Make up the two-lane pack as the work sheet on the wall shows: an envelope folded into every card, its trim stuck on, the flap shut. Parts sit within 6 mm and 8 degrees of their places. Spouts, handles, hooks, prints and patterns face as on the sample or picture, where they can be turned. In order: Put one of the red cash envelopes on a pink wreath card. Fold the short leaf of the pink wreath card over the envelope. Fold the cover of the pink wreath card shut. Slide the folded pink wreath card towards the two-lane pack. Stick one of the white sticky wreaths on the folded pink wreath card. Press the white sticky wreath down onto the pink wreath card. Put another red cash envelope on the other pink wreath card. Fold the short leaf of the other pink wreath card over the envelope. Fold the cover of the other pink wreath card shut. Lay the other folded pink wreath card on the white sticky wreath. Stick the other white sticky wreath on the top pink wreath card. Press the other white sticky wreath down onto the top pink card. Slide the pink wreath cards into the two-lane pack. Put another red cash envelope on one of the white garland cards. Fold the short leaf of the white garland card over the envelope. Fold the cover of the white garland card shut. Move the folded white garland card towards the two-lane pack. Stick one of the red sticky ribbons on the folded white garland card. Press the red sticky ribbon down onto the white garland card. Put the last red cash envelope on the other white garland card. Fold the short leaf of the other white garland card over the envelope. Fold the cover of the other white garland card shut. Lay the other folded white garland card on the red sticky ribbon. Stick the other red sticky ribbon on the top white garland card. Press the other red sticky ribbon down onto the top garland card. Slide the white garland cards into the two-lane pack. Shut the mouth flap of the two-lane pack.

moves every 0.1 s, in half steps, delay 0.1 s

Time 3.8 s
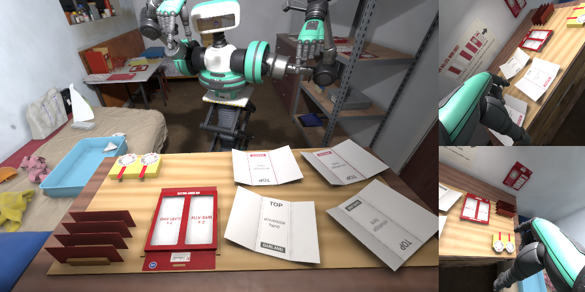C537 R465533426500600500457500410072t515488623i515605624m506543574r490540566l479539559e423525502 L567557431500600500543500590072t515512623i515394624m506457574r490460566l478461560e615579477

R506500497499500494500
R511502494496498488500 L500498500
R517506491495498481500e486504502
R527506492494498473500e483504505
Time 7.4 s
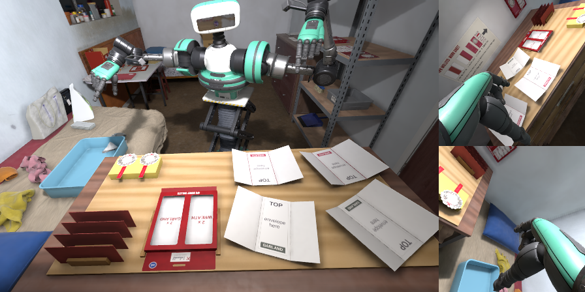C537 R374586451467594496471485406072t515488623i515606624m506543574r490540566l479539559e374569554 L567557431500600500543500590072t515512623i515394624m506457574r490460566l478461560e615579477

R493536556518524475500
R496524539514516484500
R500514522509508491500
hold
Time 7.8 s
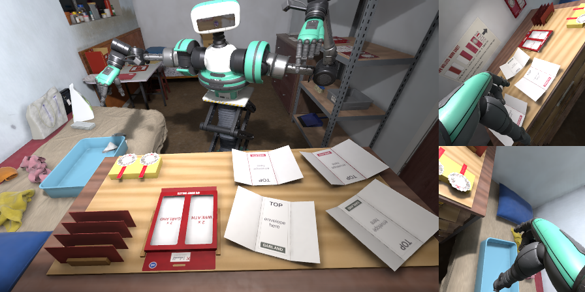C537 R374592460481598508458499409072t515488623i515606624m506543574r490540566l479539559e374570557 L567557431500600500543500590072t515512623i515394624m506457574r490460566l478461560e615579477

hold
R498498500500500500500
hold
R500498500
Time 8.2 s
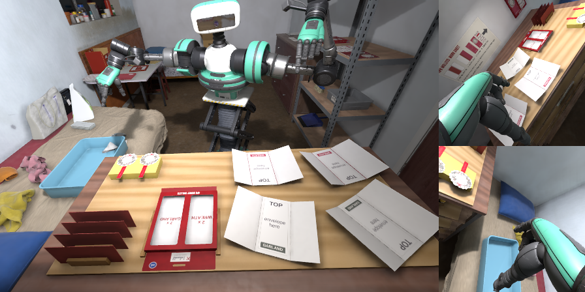C537 R374592460481598509458500409072t515488623i515606624m506543574r490540566l479539559e374570557 L567557431500600500543500590072t515512623i515394624m506457574r490460566l478461560e615579477

hold
hold
hold
R500498500
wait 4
L498500500
L493500497500502500500
L487502494500506500500
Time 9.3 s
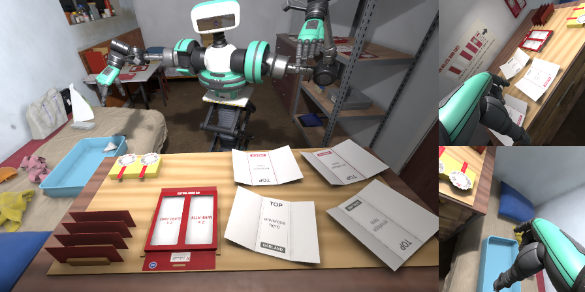C537 R374592460481598509458500409072t515488623i515606624m506543574r490540566l479539559e374570557 L567557431500600500543500590072t515512623i515394624m506457574r490460566l478461560e615579476

L481504493498510500500
L474504492498512500500e494500491
L470506491498516500500e494498489
L466506489498518498500e494500487
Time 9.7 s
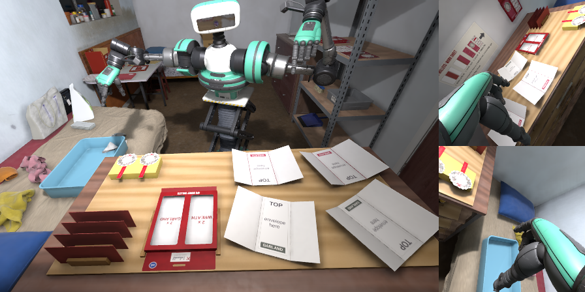C537 R374592460481598509458500409072t515488623i515606624m506543574r490540566l479539559e374569557 L563558429500600499549501587072t515512623i515394624m506457574r490460566l478461560e614578475

L462510488498520498500e496498490
L456508489496520501500e494496489
L451510488496522501500e494494489
L447510488496524501500e494494487
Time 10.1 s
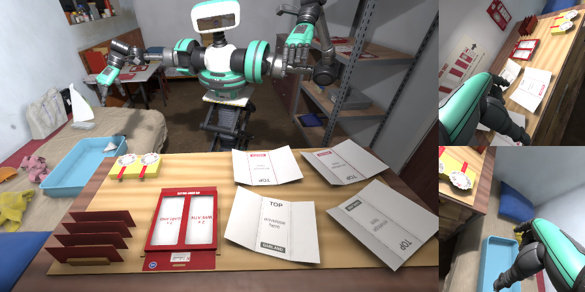C537 R374592460481598509458500409072t515488623i515606624m506543574r490540566l479539559e374569557 L554560426500600497561502579072t515512623i515394624m506457574r490460566l478461560e613577473

L446514490496526501500e494492489
L444516491496526501500e492496487
L444516493494528501500e492492487
L442518493494528503500e494492491
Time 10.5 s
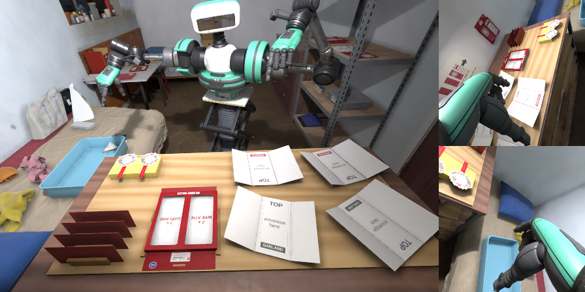C537 R374592460481598509458500409072t515488623i515606624m506543574r490540566l479539559e374569557 L543562424500600495574503567072t515512623i515394624m506457574r490460566l478461560e612575470

L442522495496526503500e495492493
Re500502498 L442522495496526503500e495490493
L447524496497526505500e497488496
L449524498497524505500e497488494
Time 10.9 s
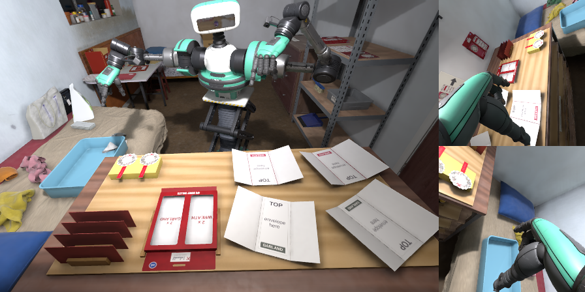C537 R374592460481598509458500409072t515488623i515606624m506543574r490540566l479539559e374570557 L531567423498600492585506552072t515512623i515394624m506457574r490460566l478461560e611572469

L451528500497522507500e497494496
Re498500500 L455526499497520507500e497494496
L457532499497520507500e500494500
L461528498497518509500e501498504
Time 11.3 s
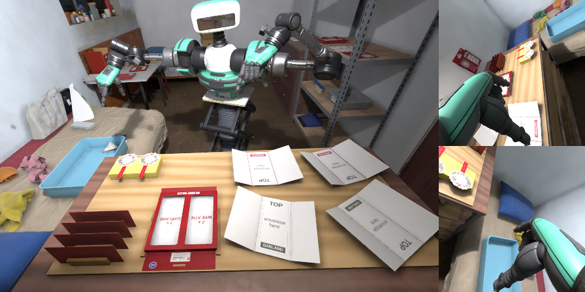C537 R374592460481598509458500409072t515488623i515606624m506543574r490540566l479539559e374570557 L522572423493599491592510538072t515512623i515394624m506457574r490460566l478461560e611570469

L465530498500516510500e503494504
L471530495500512510500e503492504
L475530494498510511500e506488509
L477526494498510511500e508492509
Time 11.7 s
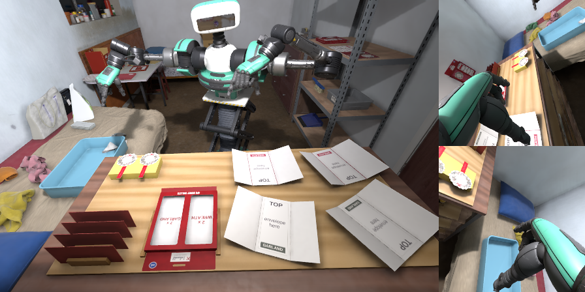C537 R374592460481598509458500409072t515488623i515606624m506543574r490540566l479539559e374570557 L515578422486599491595516528072t515512623i515394624m506457574r490460566l478461560e611569470

L481524495498508512500e508494511
L485526496500506512500e508498511
Re502504498 L489528494500504512500e508504513
L489524494500502514500e508504511
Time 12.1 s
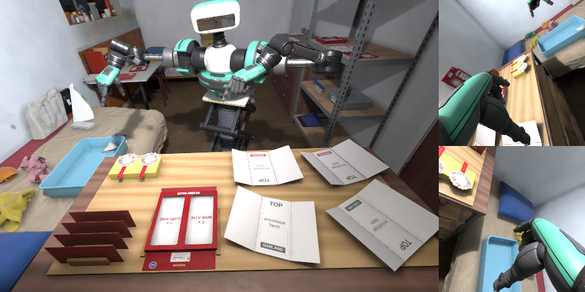C537 R374592460481598509458500409072t515488623i515606624m506543574r490540566l479539559e374570557 L511583421479597490594523523072t515512623i515394624m506457574r490460566l478461560e612568471

L491522493500502514500e508504513
L493520495500500512500e508504511
L495520495500500510500e508504509
L495516495498498511500e508506509
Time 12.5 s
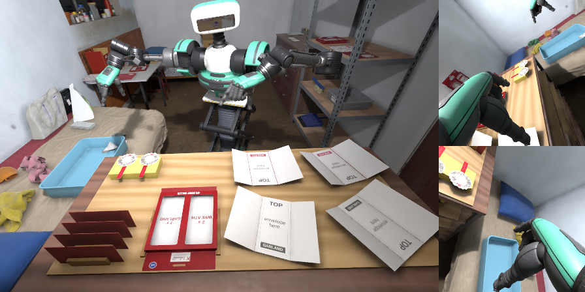C537 R374592460481598509458500409072t515488623i515606624m506543574r490540566l479539559e374570557 L509588420469595490592532522072t515512623i515394624m506457574r490460566l478461560e614569474

L495516495500498510500e508508509
L495514495500498510500e505508507
L497514496501500508500e503506504
L497510496499500506500e505506505
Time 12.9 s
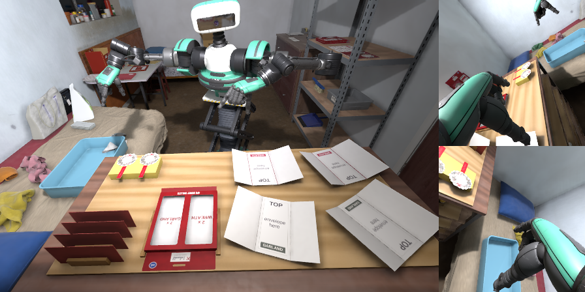C537 R374592460481598509458500409072t515488623i515606624m506543574r490540566l479539559e374570557 L507591418463592490589539523072t515512623i515394624m506457574r490460566l478461560e614571476

L499508496499498506500e503504506
L500506498e503504504
hold
L498502500500500502500
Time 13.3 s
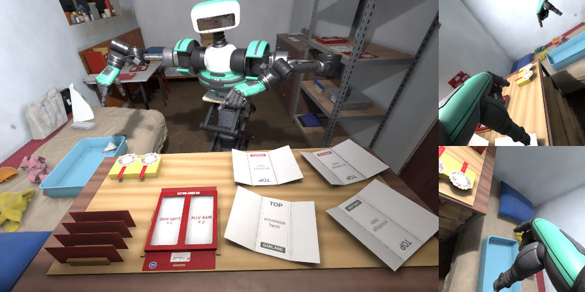C537 R374592460481598509458500409072t515488623i515606624m506543574r490540566l479539559e374570557 L507592418460591489588542523072t515512623i515394624m506457574r490460566l478461560e615572476

hold
hold
hold
B501500501
B505503508
